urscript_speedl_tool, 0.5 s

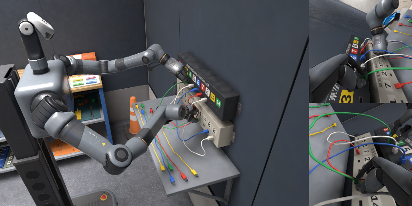R 185 745 968, 58 80 13, 10 -23 97, 2, tips 14 32 123, 24 57 125, 6 45 64, -14 42 56. L 139 584 1111, 58 81 13, -52 24 82, 2, tips 17 -34 124, 25 -60 124, 6 -45 63, -14 -43 56. Base. Camera 870, -2 55 84, 100 4 0

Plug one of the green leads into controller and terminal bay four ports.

speedl(in_tool([-0.008, 0.003, 0.010, 0.00, 0.00, 0.00]), a=5) # right
rq_move(255) # right
set_thumb([0.001, 0.015, -0.006]) # right
set_index([-0.002, -0.014, -0.006]) # right
set_middle([0.000, 0.000, 0.000]) # right
set_ring([0.000, 0.000, 0.000]) # right
speedl(in_tool([-0.012, -0.002, 0.009, 0.00, 0.00, 0.00]), a=5) # left
rq_move(255) # left
set_thumb([0.001, -0.012, -0.007]) # left
set_index([0.000, 0.011, -0.005]) # left
set_middle([0.000, 0.000, 0.000]) # left
set_ring([0.000, 0.000, 0.000]) # left
set_base([0.000, 0.000, 0.000])
